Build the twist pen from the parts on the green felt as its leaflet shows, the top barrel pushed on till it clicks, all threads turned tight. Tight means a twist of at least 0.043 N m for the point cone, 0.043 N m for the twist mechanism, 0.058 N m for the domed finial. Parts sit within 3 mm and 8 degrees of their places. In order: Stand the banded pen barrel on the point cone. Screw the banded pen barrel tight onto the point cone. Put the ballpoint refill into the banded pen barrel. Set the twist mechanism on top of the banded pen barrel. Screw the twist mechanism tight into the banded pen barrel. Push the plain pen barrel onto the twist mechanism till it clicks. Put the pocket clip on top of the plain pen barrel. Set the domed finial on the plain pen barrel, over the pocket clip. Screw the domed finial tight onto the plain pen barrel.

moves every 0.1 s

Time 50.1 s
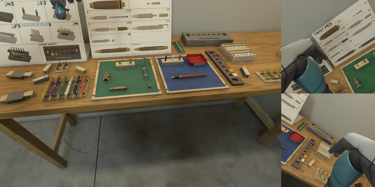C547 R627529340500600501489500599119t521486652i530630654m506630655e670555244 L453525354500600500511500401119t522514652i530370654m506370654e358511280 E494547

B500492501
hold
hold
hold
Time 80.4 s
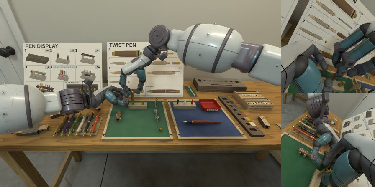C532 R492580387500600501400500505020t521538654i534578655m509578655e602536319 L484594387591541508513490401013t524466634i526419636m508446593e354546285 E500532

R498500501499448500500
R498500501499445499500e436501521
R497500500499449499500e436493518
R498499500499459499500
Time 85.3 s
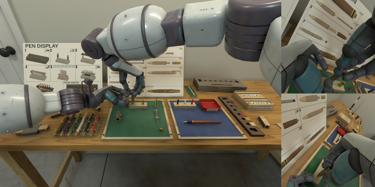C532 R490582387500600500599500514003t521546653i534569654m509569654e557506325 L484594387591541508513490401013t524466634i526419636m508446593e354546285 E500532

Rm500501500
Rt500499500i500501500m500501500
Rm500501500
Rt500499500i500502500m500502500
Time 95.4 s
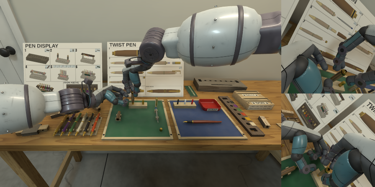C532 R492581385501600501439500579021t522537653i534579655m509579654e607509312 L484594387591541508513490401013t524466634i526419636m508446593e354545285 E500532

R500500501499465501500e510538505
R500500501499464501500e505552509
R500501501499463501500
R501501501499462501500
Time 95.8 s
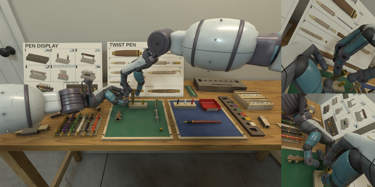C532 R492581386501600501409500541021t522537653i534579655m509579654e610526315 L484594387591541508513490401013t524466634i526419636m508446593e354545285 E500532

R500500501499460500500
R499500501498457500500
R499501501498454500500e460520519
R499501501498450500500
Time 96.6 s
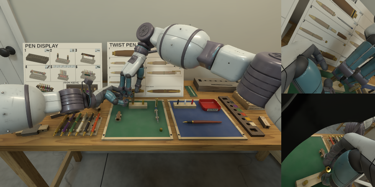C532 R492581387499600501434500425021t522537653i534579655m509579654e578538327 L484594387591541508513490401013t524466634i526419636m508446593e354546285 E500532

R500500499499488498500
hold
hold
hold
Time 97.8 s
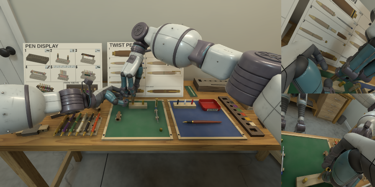C532 R492581387500600500442500418007t521543653i534569655m509571655e573538328 L484594387591541508513490401013t524466634i526419636m508446593e354546285 E500532

Rt501508498i499498499m500497498
Rt501510497i499495499m499494498
Ri499495498
Rt501510497i499494498m499494498
Rm500495498
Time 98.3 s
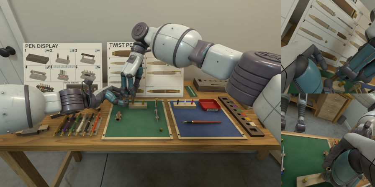C532 R492581387500600500442500418003t522545653i534569654m508569654e573538328 L484594387591541508513490401013t524466634i526419636m508446593e354546285 E500532

hold
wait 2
R500500500500505500500
R500500500501518500500e523498496
R501501500501534500500
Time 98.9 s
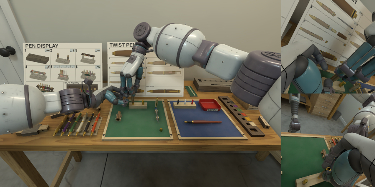C532 R492581387501600500431501428003t522545653i534569654m509569654e576537327 L484594387591541508513490401013t524466634i526419636m508446593e354545284 E500532

R502501500501548500500e558497485
R502502500500554501500
R501502500501553502500e556489480
R500503500501549502500
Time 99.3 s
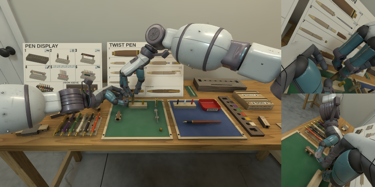C532 R492581387502600500402502482003t522545653i534568654m509569654e597535321 L484594387591541508513490401013t524466634i526419636m508446593e354546285 E500532

R500502500501545502500e538477481
R500502499501541501500
R500502500501538501500e517468487
R499503500501537501500
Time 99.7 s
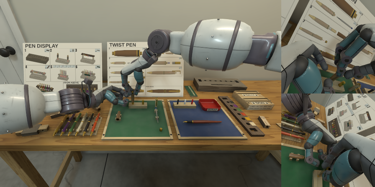C532 R491581387501600500408501539003t522545653i534568654m509569654e608524315 L484594387591541508513490401013t524466634i526419636m508446593e354545285 E500532

R500503500501536501500
R500503499501535500500
R499503499501535500500e495489500
R499503500501537500500e491501505
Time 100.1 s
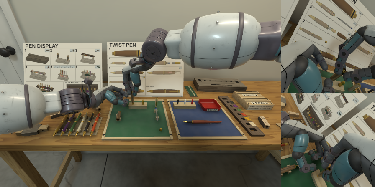C532 R491581386500600500442500581003t522545653i534568654m509569654e609514313 L484594387591541508513490401013t524466634i526419636m508446593e354545285 E500532

R499503500500540500500
R499502500500542499500
R498502500501546499500t500509497m500497499e465484512
R498503500501552499500e453483515
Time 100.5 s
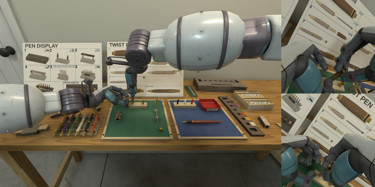C532 R491582386499600500498500600003t522545653i534568654m509569654e600512316 L484594387591541508513490401013t524466634i526419636m508446593e354545285 E500532

R498503500501557499500e443485517
R498503501500560498500
R497503501500562498500e432500518
R498504501500563498500e433506516
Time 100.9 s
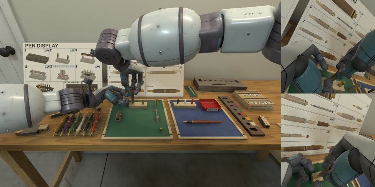C532 R490582387498600501572501569003t521545652i534568654m509569654e579509323 L484593387591541508513490401013t524466634i526419636m508446593e354545285 E500532

R498504500499558498500e437497509
R498504500499549498500e445490503
R499503500499535498500e457488500
R499502500500518498500
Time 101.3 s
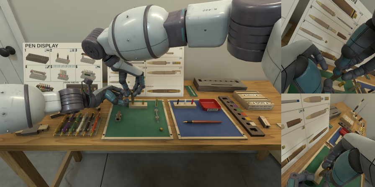C532 R490582387499600500598500519003t521546652i534568654m509569654e558506324 L484594387591541508513490401013t524466634i526419636m508446593e354545285 E500532

R500502500500506499500
hold
hold
Rt500507498m500497499
Rt500503499i500498499m500499499
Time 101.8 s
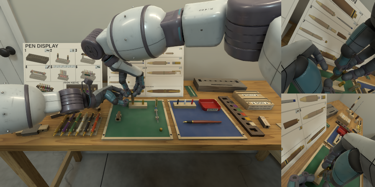C532 R490583387500600501599500514003t521546652i534568654m509569654e556506324 L484594387591541508513490401013t524466634i526419636m508446593e354545285 E500532

Rt500499500i500501500m500501500
hold
Rt500499500i500501500m500501500
Ri500501500m500501500
Rt500498500i500503500m500503500
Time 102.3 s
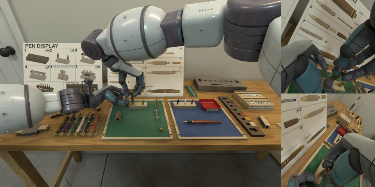C532 R490583387500600500599500514007t521543653i534571655m509571654e556506324 L484594387591541508513490401013t524466634i526419636m508446593e354545285 E500532

Rt501493500i500509500m500509500
Ri500510499m500510500
Ri499506500m500506500
R500500500500499500500t500499501i499501501m500501501
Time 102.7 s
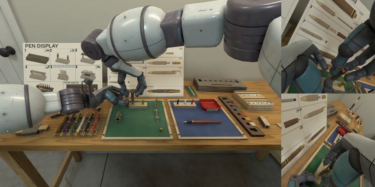C532 R490583387500600500599500514023t522537653i534580654m509580654e556506324 L484594387591541508513490401013t524466634i526419636m508446593e354545285 E500532

R500499500500487500500i500499501
R500498500500472500500e521488495
R501497499500456500500
R502497498500446500500e550483488
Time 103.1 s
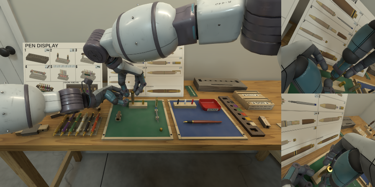C532 R490582387501600500584499555022t522537654i534579655m509579655e563502323 L484594387591541508513490401013t524466634i526419636m508446593e354545285 E500532

R503497498499439501500e561486485
R503497499499438501500
R503497499499439501500e566505484
R503499499500442501500
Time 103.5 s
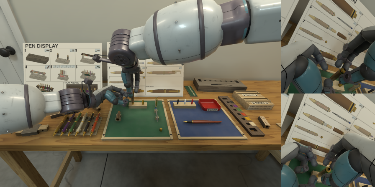C532 R491581386502600499515500599022t522537654i534579655m509579655e587500317 L484594387591541508513490401013t524466634i526419636m508446593e354545285 E500532

R502498500500447502500e553514485
R502500500500454502500e540511487
R502500501499458502500e530511490
R501501501499461501500
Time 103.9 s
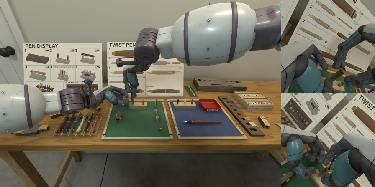C532 R491581386502600500453500588022t522537654i534579655m509579655e603504313 L484594387591541508513490401013t524466634i526419636m508446593e354546285 E500532

R502500502499464502500
R501501501499465502500e514527501
R501500501499465501500e510537505
R500500501499464501500e506554509
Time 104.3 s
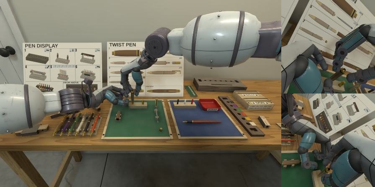C532 R491580386501600501417500556022t522537654i534579655m509579655e609514313 L484594387591541508513490401013t524466634i526419636m508446593e354546285 E500532

R501501501499463501500
R501503501498463501500
R500501501499460500500
R499501501499457500500e469526517
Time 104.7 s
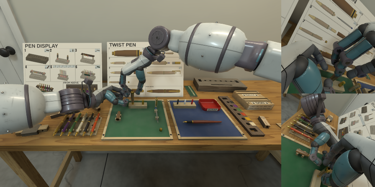C532 R492581386500600501401500514022t522537654i534579655m509579655e605532317 L484594387591541508513490401013t524466634i526419636m508446593e354545285 E500532

R499501501498454500500
R499501501498449499500e447513521
R498501501498444499500e435504521
R497500501499448499500e435494518
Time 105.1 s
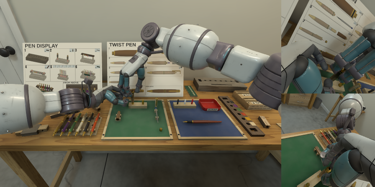C532 R491581387499600501421500439022t522537654i534579655m509579655e587538325 L484594387591541508513490401013t524466634i526419636m508446593e354545284 E500532

R497499500499458499500
R499499499499474498500
hold
hold
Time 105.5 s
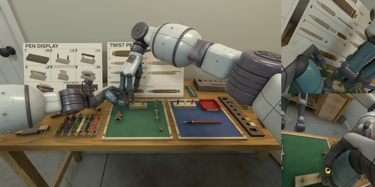C532 R491581387499600500443500418022t522537654i534579655m509579655e572537328 L484594387591541508513490401013t524466634i526419636m508446593e354546285 E500532

hold
hold
R500501501t500504500i500496500m500496500
R501501502500500500500t500506500i500494500m500494500
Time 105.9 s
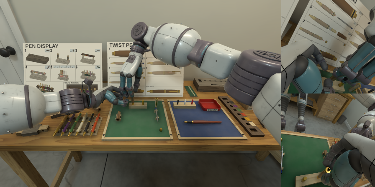C532 R491581387500600500443500418018t522539654i534577655m509577655e572537328 L484594387591541508513490401013t524466634i526419636m508446593e354546285 E500532

Rt500506500i500494500m500494500
Rt500505500i500493500m500494500
Rt500505500i500494500m500494500
Rt500505499m500497499
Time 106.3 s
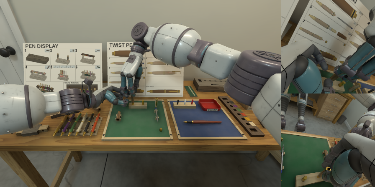C532 R491581388500600500443500418006t522544654i534570656m509571656e572537328 L484594387591541508513490401013t524466634i526419636m508446593e354546285 E500532

R500501500t500503499i499497499
R500501500500502500500t500508497i499496498m500497498
R500501500500514500500t501511496i498495497m500495497e519498496
R501501500500529500500t501512496i499495498
